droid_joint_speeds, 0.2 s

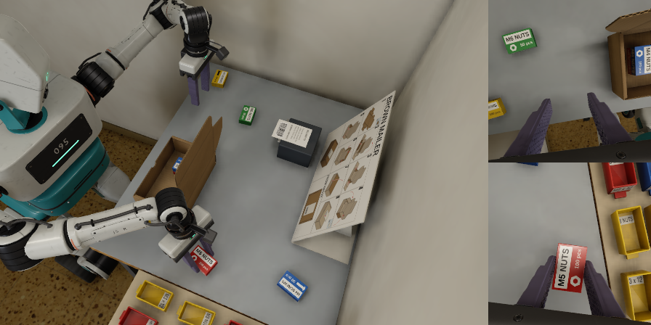R joints 114 4 -109 56 107 -83 59, 611 -43 62, 24 -4 -97, -18 -98 0, 45. L joints 142 71 -106 104 118 -116 44, 348 372 162, 0 -5 -100, 11 -99 5, 58. Torso joints 208. Base. Camera 823 -247 1010, -24 47 -85, 87 49 3

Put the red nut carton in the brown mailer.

[0.02, -0.01, 0.01, -0.04, 0.02, -0.03, -0.03, 0.67, 0.00, 0.00, 0.00, 0.00, 0.00, 0.00, 0.00, 0.54, -0.001, 0.000, 0.000, 0.00]
